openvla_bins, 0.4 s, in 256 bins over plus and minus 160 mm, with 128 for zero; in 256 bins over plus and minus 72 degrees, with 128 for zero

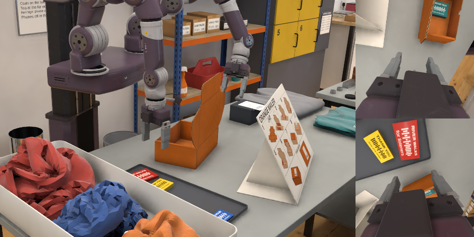R -77 76 1569, -3 94 35, -72 -26 65, 84. L 221 -102 1873, -23 96 -14, -92 -16 36, 66. Base. Camera 731, 3 -94 -34

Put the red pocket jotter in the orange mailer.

95 170 101 128 129 129 229 128 128 127 128 128 128 179 128 128 128
